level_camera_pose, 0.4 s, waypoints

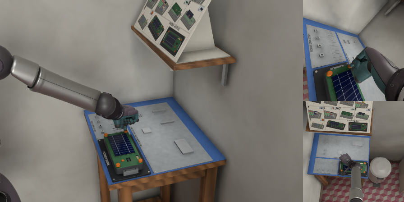R -98 712 1131, 9 98 18, 43 -20 88, 0, tips 21 44 80, 17 48 124, 6 44 74, -10 40 66, -22 39 60. Base. Camera 771, 0 47 89, 100 0 0
R475678533509598518543480588000t500500500i500500500m500500500r500500500l500500500 B500500500

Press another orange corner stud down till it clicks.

R476683533509598519543479588000t501500500i499502501
